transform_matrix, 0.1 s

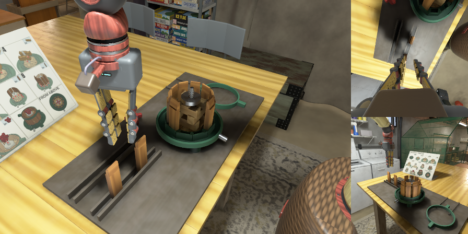R 521 319 204, 0 -1 -100, -87 -49 1, 25. Camera 196 548 558, 49 -60 -63, -76 -64 2
matrix: 0.495 -0.869 -0.001 0.521 -0.869 -0.495 -0.009 0.319 0.007 0.005 -1.000 0.204; gripper: 0.025

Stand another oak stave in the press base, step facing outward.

matrix: 0.237 -0.972 0.000 0.526 -0.972 -0.237 -0.003 0.346 0.003 0.001 -1.000 0.202
